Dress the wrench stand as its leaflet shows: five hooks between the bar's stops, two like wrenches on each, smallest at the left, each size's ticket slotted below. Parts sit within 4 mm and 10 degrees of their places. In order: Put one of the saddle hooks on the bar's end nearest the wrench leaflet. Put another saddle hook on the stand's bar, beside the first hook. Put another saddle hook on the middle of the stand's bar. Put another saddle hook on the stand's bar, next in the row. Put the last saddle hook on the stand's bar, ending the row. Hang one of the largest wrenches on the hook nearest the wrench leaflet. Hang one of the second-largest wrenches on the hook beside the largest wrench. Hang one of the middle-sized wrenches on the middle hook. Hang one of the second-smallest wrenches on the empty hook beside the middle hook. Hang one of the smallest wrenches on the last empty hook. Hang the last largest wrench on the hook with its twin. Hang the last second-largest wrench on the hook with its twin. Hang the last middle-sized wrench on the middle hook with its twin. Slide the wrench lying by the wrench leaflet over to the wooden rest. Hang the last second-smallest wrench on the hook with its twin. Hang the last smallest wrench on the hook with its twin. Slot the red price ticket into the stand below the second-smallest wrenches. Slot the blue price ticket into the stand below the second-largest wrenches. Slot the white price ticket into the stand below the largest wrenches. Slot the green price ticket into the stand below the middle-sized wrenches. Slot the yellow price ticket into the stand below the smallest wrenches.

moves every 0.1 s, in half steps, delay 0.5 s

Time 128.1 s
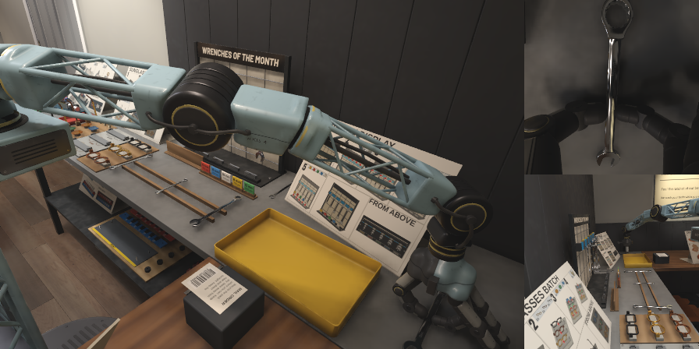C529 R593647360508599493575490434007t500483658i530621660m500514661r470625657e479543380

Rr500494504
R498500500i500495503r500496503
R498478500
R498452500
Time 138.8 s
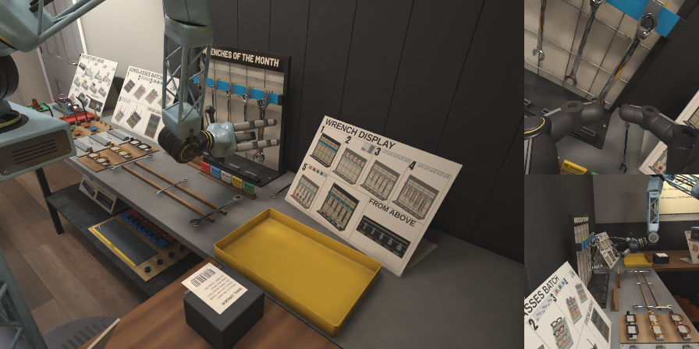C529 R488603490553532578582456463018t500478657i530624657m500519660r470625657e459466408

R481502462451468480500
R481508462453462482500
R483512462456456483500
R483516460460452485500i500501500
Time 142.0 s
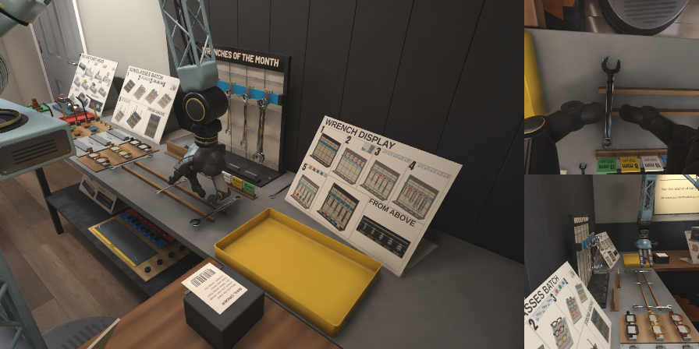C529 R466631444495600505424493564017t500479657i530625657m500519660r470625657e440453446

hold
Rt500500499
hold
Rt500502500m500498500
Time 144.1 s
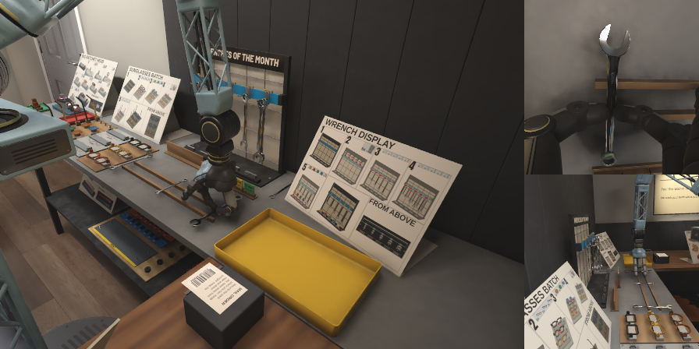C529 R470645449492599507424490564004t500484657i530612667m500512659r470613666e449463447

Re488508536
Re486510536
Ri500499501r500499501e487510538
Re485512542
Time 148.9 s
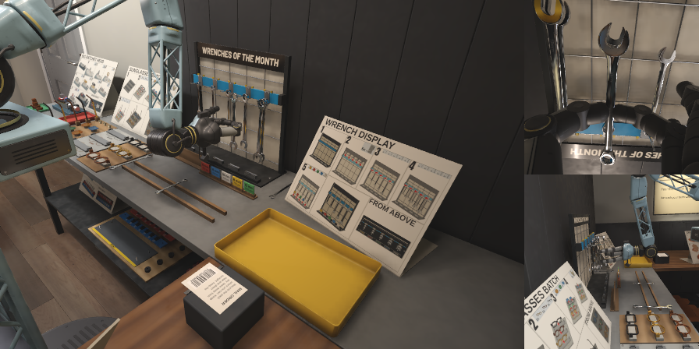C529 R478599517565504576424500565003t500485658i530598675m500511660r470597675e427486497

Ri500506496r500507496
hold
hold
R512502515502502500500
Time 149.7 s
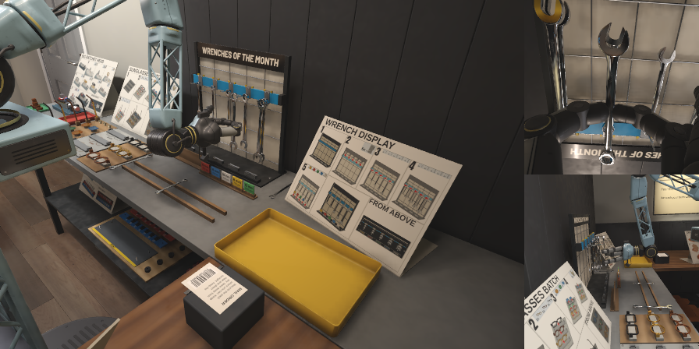C529 R478599517565504576424500565002t500484658i530613666m500510660r470614666e427486497

R505510507
R500506500
hold
hold
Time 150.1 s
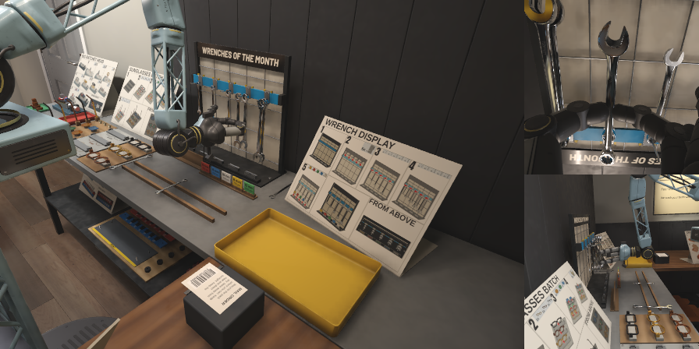C529 R483600522566502575425499566002t500484658i530614666m500510660r470614666e427487497

hold
Rt500503498i500505496m500495497r500503498
Rt500501499i500502499m500498499r500501499
Rt500499500i500499501m500501500r500499501
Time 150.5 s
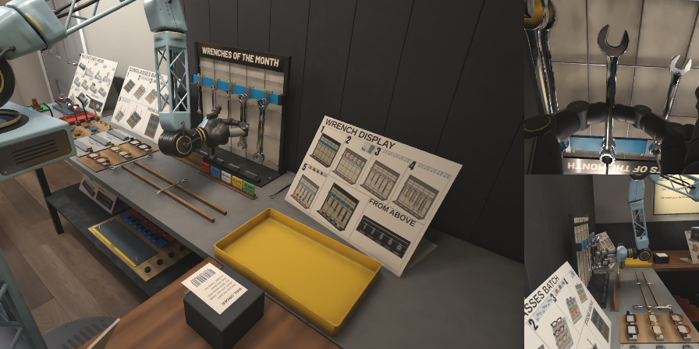C529 R484602524566502575425499566002t500484658i530614666m500510660r470614666e428489498

hold
Rt500499500m500501500
Rt500498500m500502500
Rt500496500m500504500
Rt500495500i500504497m500506500r500504496
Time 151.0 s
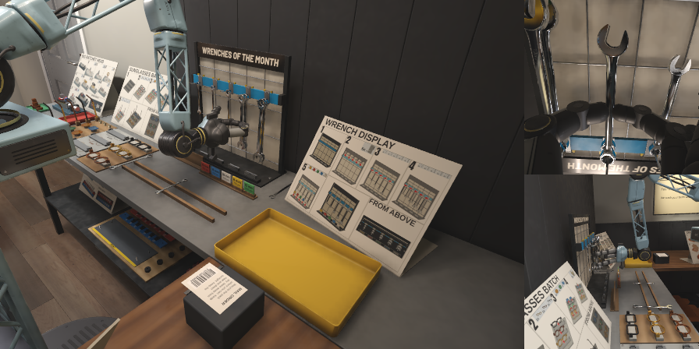C529 R484602524566502575425499566003t500484658i530616664m500511660r470615665e428488498

Rt500497500i500507494m500505500r500506495
Ri500508493r500509492
Ri500506495r500510492
Ri500504497m500501500
Ri500503498r500508493
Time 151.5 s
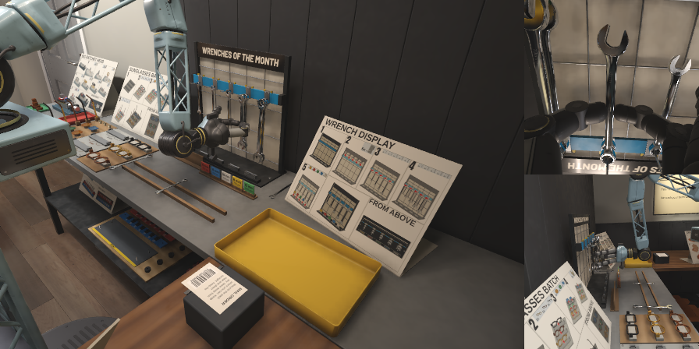C529 R484602524566502575425499566009t500481658i530614665m500514660r470614666e428488498

Rr500504496
R498500496
R483500480
R465500462498500500500
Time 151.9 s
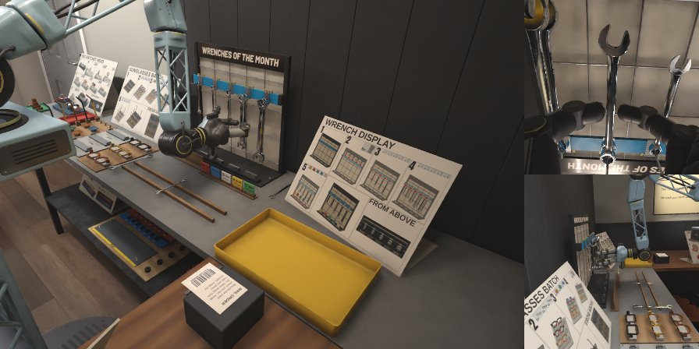C529 R484602524566502575425499566015t500479658i530623658m500518660r470619662e428488498

R446498458491500507500e491480495
R436498470484500514500
R434496486478500521500
R436498500473500524500
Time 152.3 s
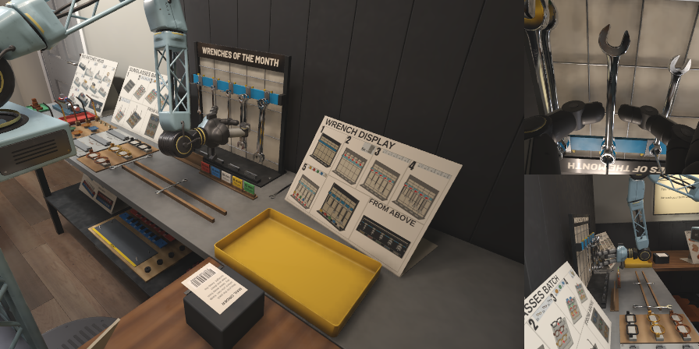C529 R484602523566502575425499566016t500479658i530625657m500518660r470624657e428489498

R438498508471500526500
R438498508469500528500
R438498508469500528500
R436498508469498528500
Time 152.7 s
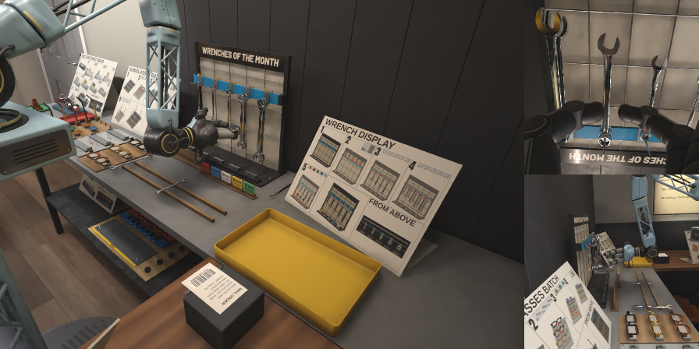C529 R472602516565513575425499566016t500479658i530625657m500518660r470625657e423480497

R432502506469498530500
R426506507469498530500
R420512506469500530500
R416516506471500530500
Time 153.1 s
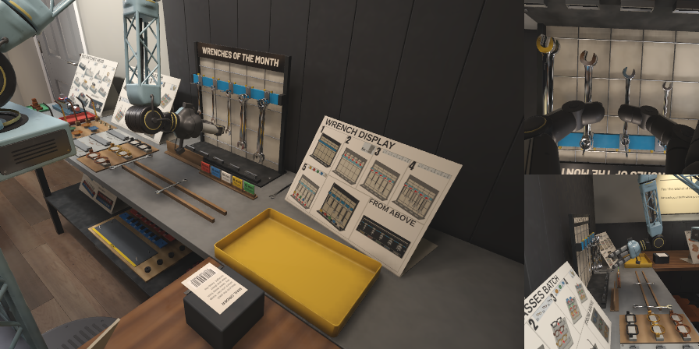C529 R459602517560539570425499566016t500479658i530625657m500518660r470625657e408460491

R410522505474498531500
R404526506474498533500
R402530504474498531500
R398534505476498531500
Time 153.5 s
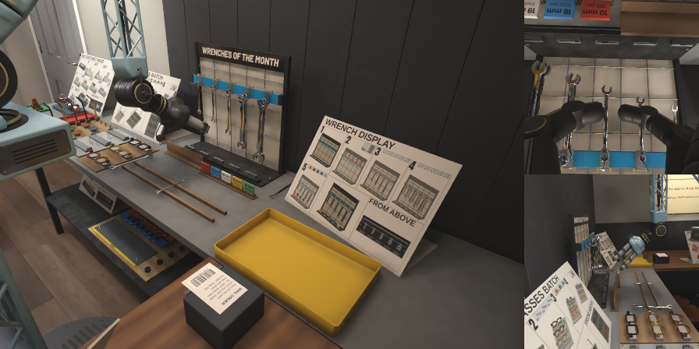C529 R444604519549563560424497565016t500479658i530625657m500518660r470625657e393445482

R398538505478498531500
R398540505480498531500
R398540505480498531500
R398538507480498531500
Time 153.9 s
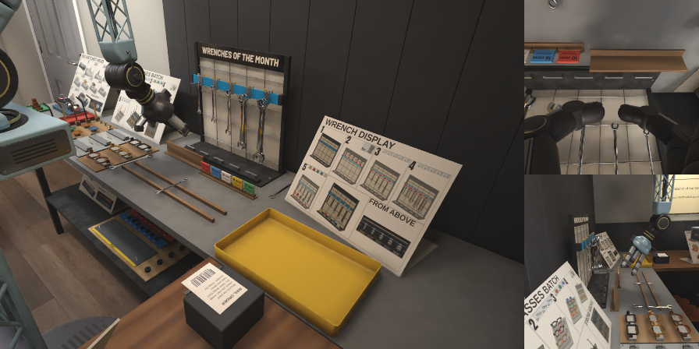C529 R424610519533582547425493565016t500479658i530625657m500518660r470625657e385438478

R398540505480496533500
R400540506480496533500
R412536505481498529500
R428528505487498522500
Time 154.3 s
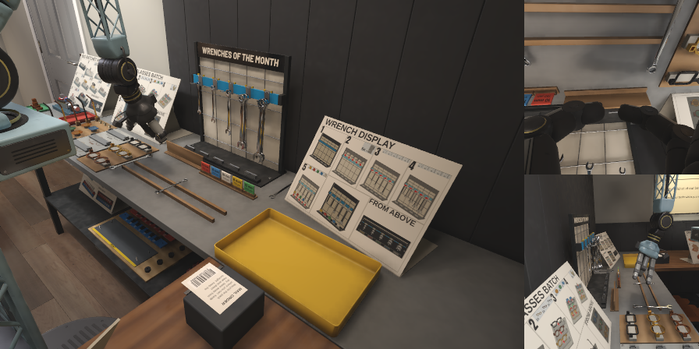C529 R402618520514593533426488566016t500479658i530625657m500518660r470625657e384440480

R458516503492500515500
R486508502
hold
hold
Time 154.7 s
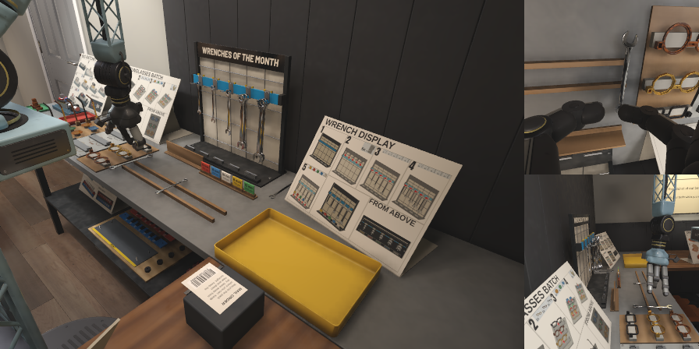C529 R381626520494598519428482567016t500479658i530625657m500518660r470625657e392446484

hold
hold
hold
hold
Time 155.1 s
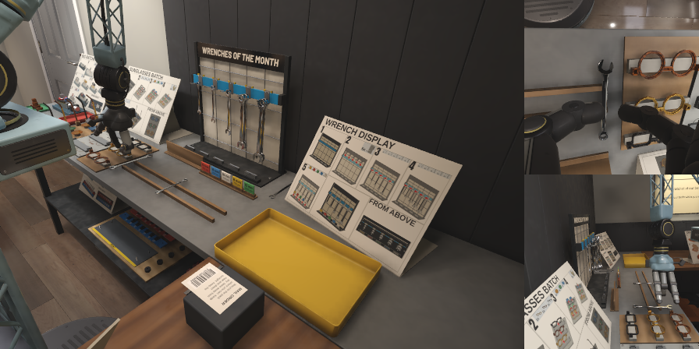C529 R373629521486598514429480568016t500479658i530625657m500518660r470625657e397449486

hold
R512524513t500501499m500499500
R523548523
R526562527
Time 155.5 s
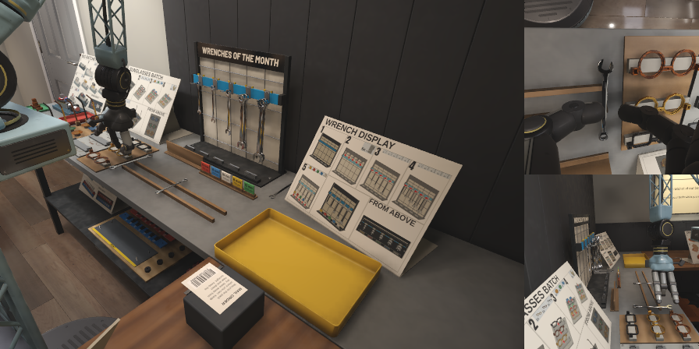C529 R373629521485598514429480568016t500479658i530625657m500518660r470625657e398449486

R519558520t500501500
R509548509502500500500
R502536504
R500520500
R500506500
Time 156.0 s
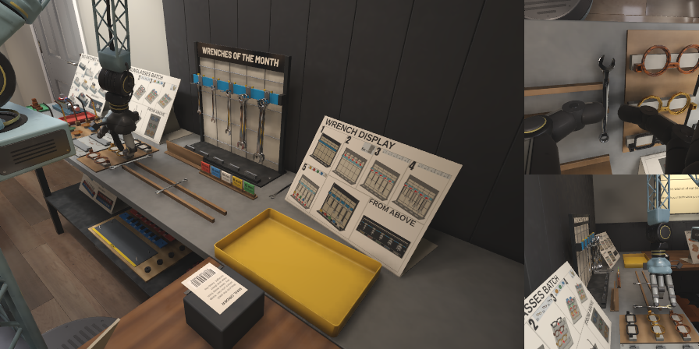C529 R376635524485598514429480568015t500480658i530625657m500518660r470625657e402457492

hold
hold
Rt500503500m500497500
Rt500505500m500495500
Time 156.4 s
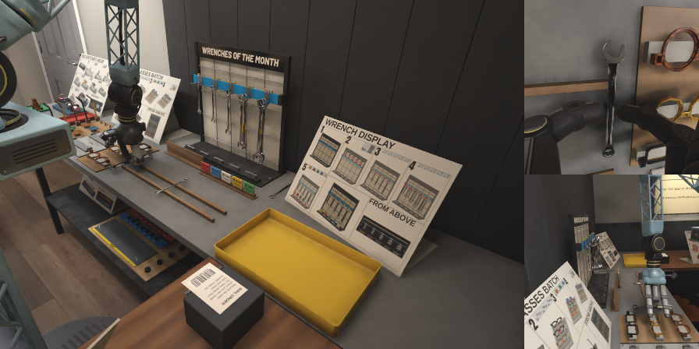C529 R378645526485598514429479568014t500480658i530625657m500517660r470625657e404465497

Rm500495500
Rt500504500m500495500
Rt500504500m500499500
Rt500500499m500497498r500499501
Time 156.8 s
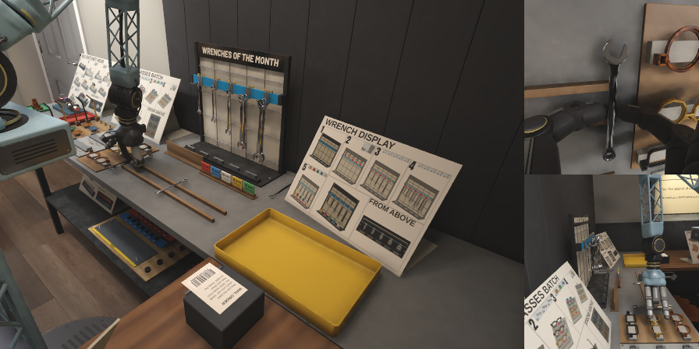C529 R378645526485598515429479568012t500481658i530625657m500517660r470625657e404465497

Rt500501498i500497503m500495497r500495505
Ri500494505r500493506
Rt500502499i500494505m500495498r500493506
Ri500495504r500495504
Ri500494504r500495504
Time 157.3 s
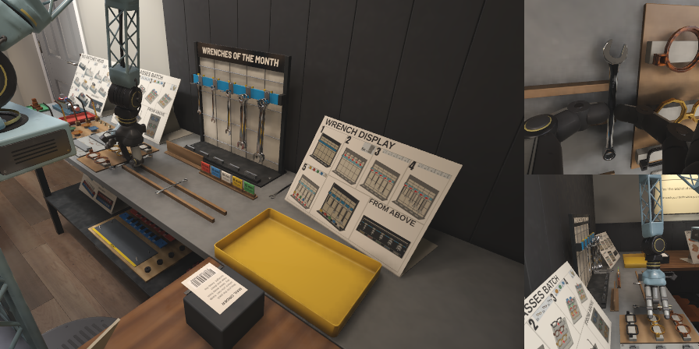C529 R378645526485598515429479568004t500485658i530625657m500513660r470624657e404464497

Ri500494504
R500488500i500494504
R500462500i500496503
R510440499501500496500t500503499i500497502
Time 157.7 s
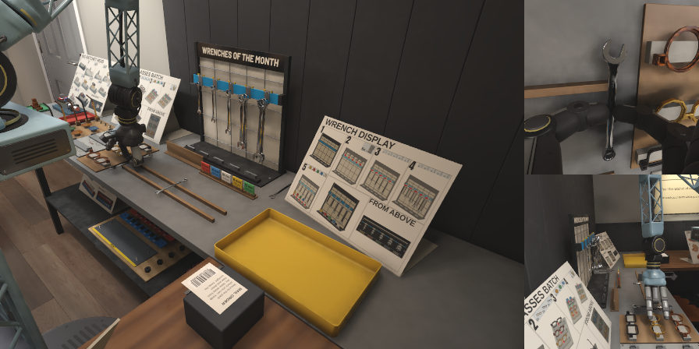C529 R378645526485598515429479568003t500485657i530619662m500512659r470617663e404464497

R526426499507500491500i500497502m500496498r500499500
R548426498512500482500t500504498i500495503m500495498r500498501
R574434497517500476500i500494504m500494498r500495503
R584442498520500469500t500505497i500493504m500493497r500492505e433446466
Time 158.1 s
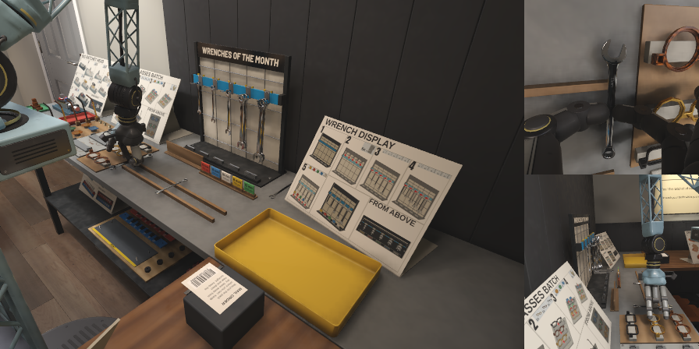C529 R378642526485598515429479568002t500485657i530611667m500510659r470614666e403461495

R590444497522502467500t500506497i500493504m500492496r500492505e430456474
R592444497522502465500i500494503r500492505e431464482
R593444499522502465500i500494503r500493504e440474487
R591448499522502465500
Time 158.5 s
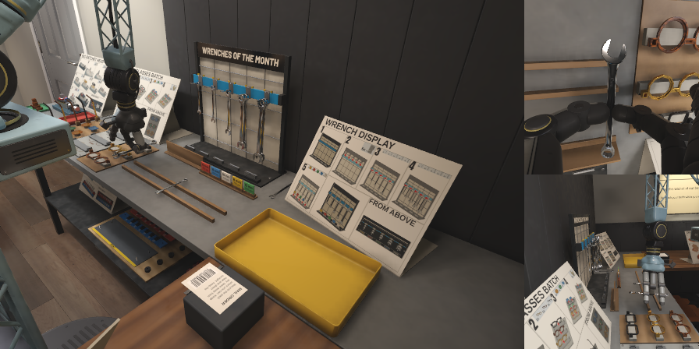C529 R388627526496597523427482566001t500485658i530607670m500510660r470611667e394447485

R588452497524502465500
R585454500524500467500i500497501r500498501
R581460500526500467500
R577468501526502469500
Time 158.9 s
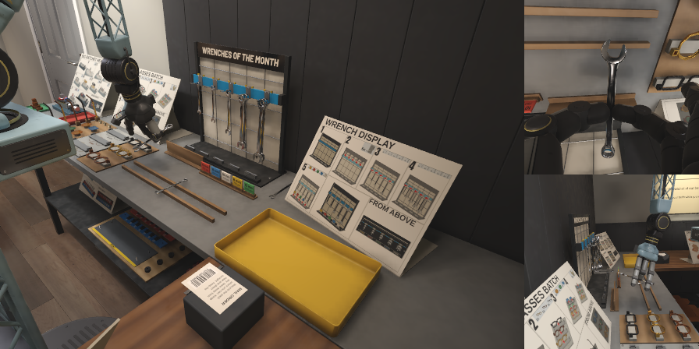C529 R407615525518591537424489564001t500486658i530599675m500510660r470601674e383439479

R570476499526502469500
R565484502529500470500
R561490503531500470500r500498500
R557496505531500472500
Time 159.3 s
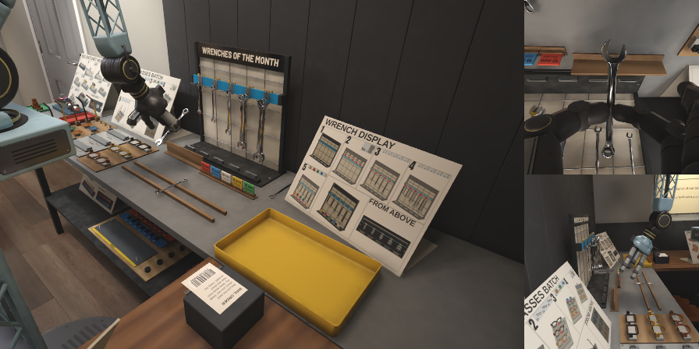C529 R425605525537577552423495563001t500486658i530595676m500510660r470598675e380438479

R551500506531498472500r500498501
R547504504533498474500
R547506504533498474500
R547508506533498474500
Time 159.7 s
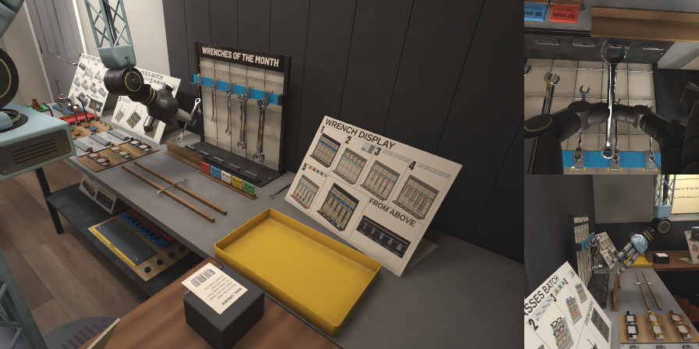C529 R440601526551557564423499563001t500486658i530594676m500510660r470597676e386447489

R547508504533498474500e565620550
R545508508529498476500
R545506519524498481500
R533504520515498488500
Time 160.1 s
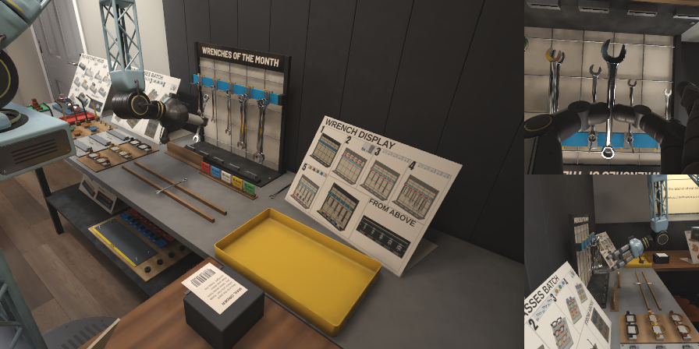C529 R450600527559532574422499562001t500486658i530594676m500510660r470596676e396466502

R517502510
R504500501502500498500
hold
hold
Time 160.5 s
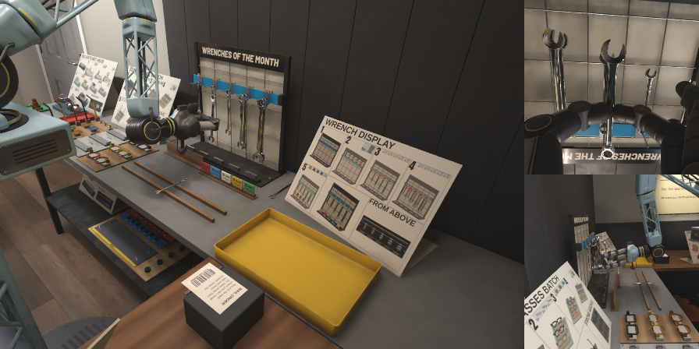C529 R460600529561507579421500561001t500486658i530594676m500510660r470595676e407486509

hold
Ri500506497r500505497
Rt500503498r500506497
Ri500506497r500506497
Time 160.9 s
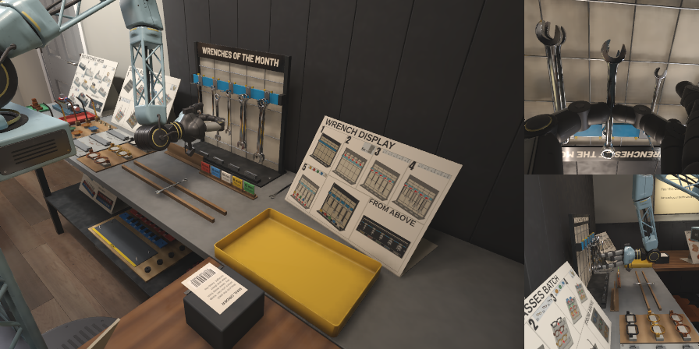C529 R462600531561504579421500561001t500486658i530594676m500510660r470595676e408488510

Ri500506497r500506497
Ri500506497m500493497r500506497
Ri500506497r500506496
Rt500503498i500506496r500506496
Ri500506496r500506496
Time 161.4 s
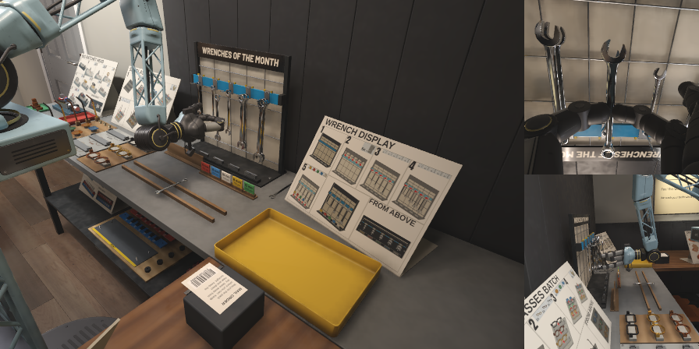C529 R462601531561504579421500561001t500486658i530599674m500510660r470600674e408488510

hold
hold
R502482500502500500500
R504468501
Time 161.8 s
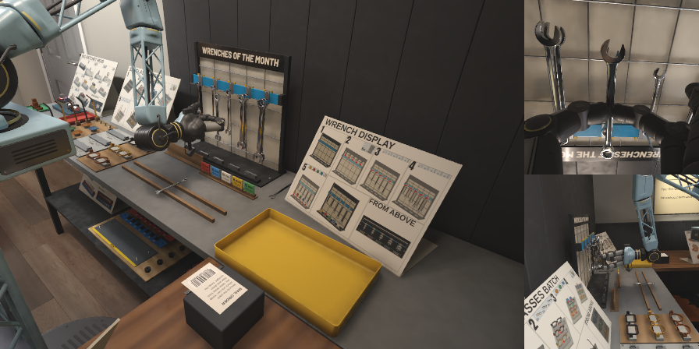C529 R462601531561504579421500561001t500485658i530606671m500510660r470607670e408488510

R512474513
R521492526
R528506535
R526508531
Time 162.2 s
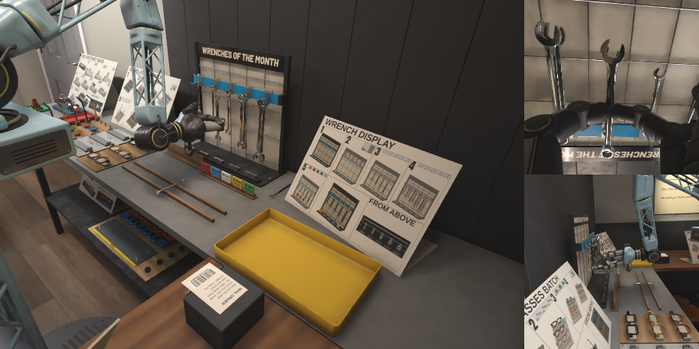C529 R462600531561504579421500561001t500485658i530611667m500509660r470611667e408487510

R514508518
R505508505
R500506500
hold
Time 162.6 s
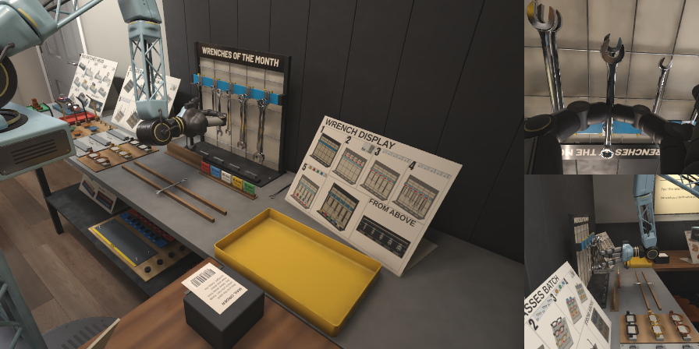C529 R465597534561503579421500561001t500485658i530611667m500509660r470612667e407484509

hold
Rt500502499i500503498m500497498r500503498
Rt500501500i500499500m500499500r500499500
Rt500499500i500499500m500501500r500499500
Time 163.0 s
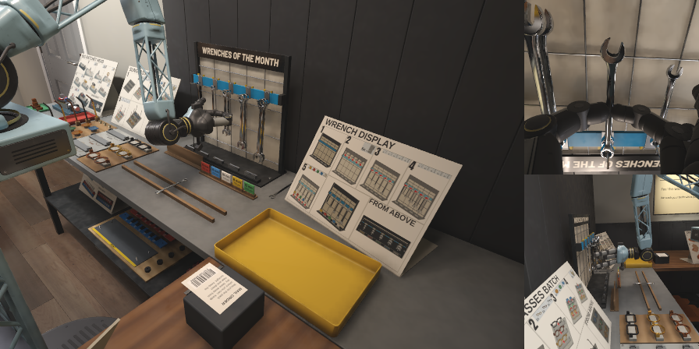C529 R468598538561503579421500561001t500485658i530611667m500509660r470612667e407485509

Ri500499501
Rt500498500m500502500
Rt500498500i500502499m500503500r500502499
Rt500495500i500507495m500507500r500507496
Rt500496500i500510493r500510493
Rt500498499i500509493r500509493
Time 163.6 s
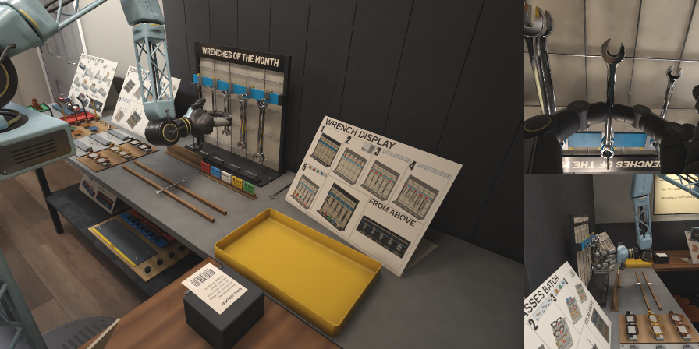C529 R468598538561503579421500561002t500485659i530610667m500510660r470611667e407486509

Ri500506495r500506495
Ri500504497r500504497
Ri500503498r500502498
R493500489
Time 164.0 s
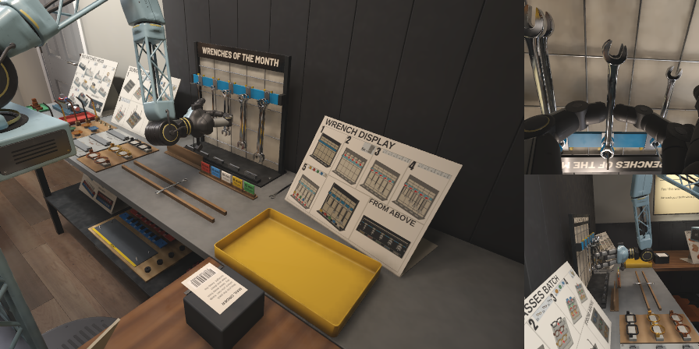C529 R468598538561503579421500561010t500481659i530615664m500514660r470616664e407486509

R476500471r500502498
R473500445496500502500e507496495
R487500425489500507500e516482482
R511502410482502514500
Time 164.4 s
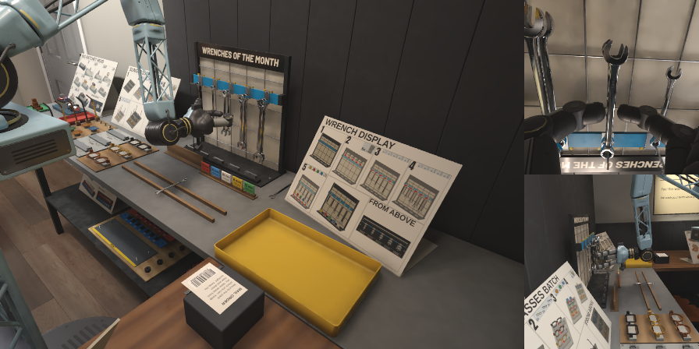C529 R468598538561503579421500561013t500480657i530624657m500517660r470624657e407486509

R535504405474502519500
R549504405471502524500
R555504407469504524500
R555502407466506522500
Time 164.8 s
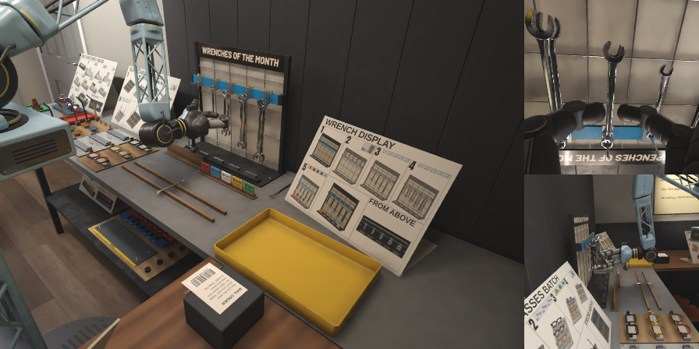C529 R464599530561506579421500561013t500480657i530625657m500517660r470623659e409484508

R555502409466508520500
R560500412466512518500
R564498415466516514500
R565496423463518511500
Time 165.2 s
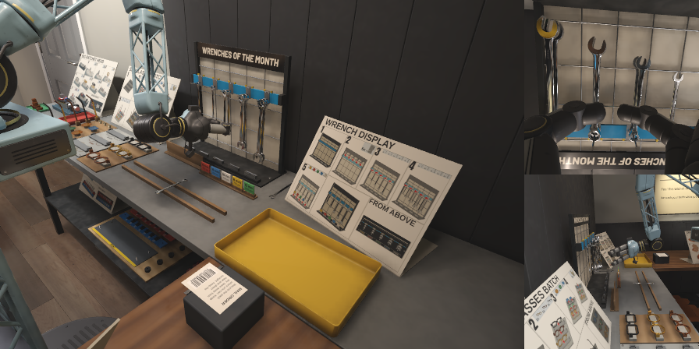C529 R471600510560528575422499562013t500480657i530624657m500517660r470623659e413473498

R564496432464522504500
R563494440466524500500
R562494446465524496500
R562492450467524494500
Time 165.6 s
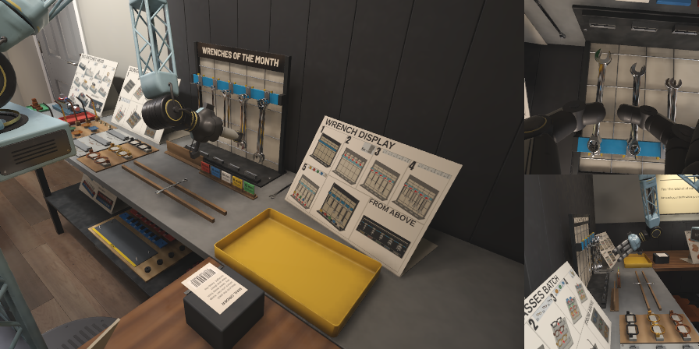C529 R483601491558552562425504567013t500480657i530624657m500517660r470623659e413460488

R563494452467526494500
R563494454467526492500
R561494454467526492500
R566502460469524492500
